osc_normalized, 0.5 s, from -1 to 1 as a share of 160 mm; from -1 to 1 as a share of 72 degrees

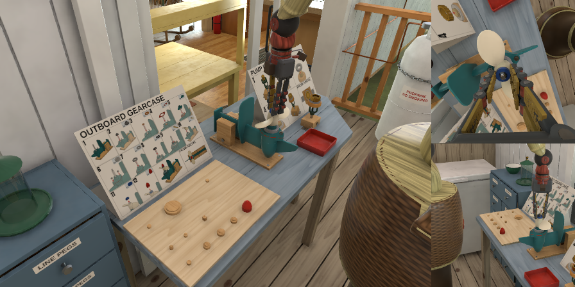R 579 -30 237, 0 0 -100, -99 15 0, 28. Base. Camera -74 652 764, 67 -45 -60, -56 -83 0

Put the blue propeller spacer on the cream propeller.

[0.003, 0.000, -0.003, 0.000, 0.000, 0.000, 0.33, 0.000, 0.000, 0.000]
